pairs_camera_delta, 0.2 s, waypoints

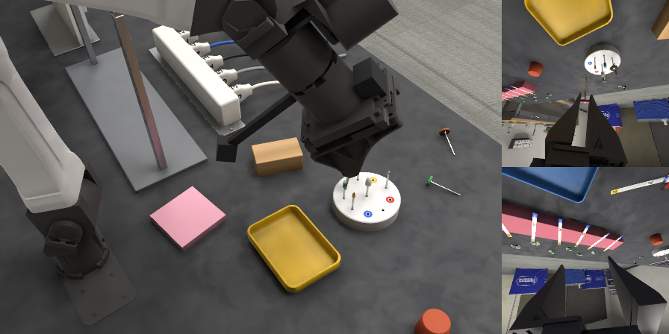R 346 278 279, 34 13 93, -90 -23 36, 75. L 113 -3 576, 64 52 56, 10 -78 61, 15. Camera 552, -8 -68 -73

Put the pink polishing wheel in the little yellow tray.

L: position x=-30 y=+14 z=+0 rotation rx=+1.2 ry=-2.3 rz=+7.4 grip=-1
